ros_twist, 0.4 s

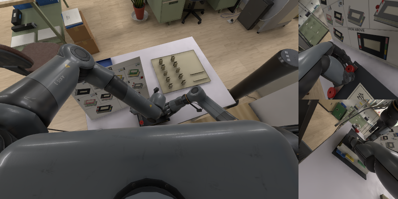R 324 -157 726, -2 24 -97, -25 94 24, 29, tips 58 103 74, 33 144 96, 6 153 101, -22 145 97. L 328 48 785, 0 1 -100, -11 -99 0, 16, tips 17 -31 123, 25 -65 125, 6 -63 125, -14 -43 57. Base. Head -4 68. Camera 105 -3 1499, 38 -3 -93, -7 -100 0

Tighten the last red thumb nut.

right_twist: {linear: {x: 0.000, y: 0.000, z: 0.000}, angular: {x: 0.00, y: 0.00, z: 0.00}}
right_gripper: {position: 0.013}
right_thumb: {thumb_x: 0.000, thumb_y: 0.000, thumb_z: 0.000}
right_index: {index_x: -0.001, index_y: 0.000, index_z: -0.002}
right_middle: {middle_x: 0.000, middle_y: -0.003, middle_z: -0.001}
right_ring: {ring_x: 0.000, ring_y: 0.000, ring_z: 0.000}
left_twist: {linear: {x: 0.000, y: 0.000, z: 0.000}, angular: {x: 0.00, y: 0.00, z: 0.00}}
left_gripper: {position: 0.024}
left_thumb: {thumb_x: -0.001, thumb_y: 0.039, thumb_z: 0.009}
left_index: {index_x: 0.002, index_y: -0.030, index_z: 0.005}
left_middle: {middle_x: 0.000, middle_y: -0.029, middle_z: 0.007}
left_ring: {ring_x: 0.000, ring_y: 0.000, ring_z: 0.000}
cmd_vel: {linear: {x: 0.000, y: 0.000}, angular: {z: 0.000}}
head: {pan: 0.00, tilt: 0.00}
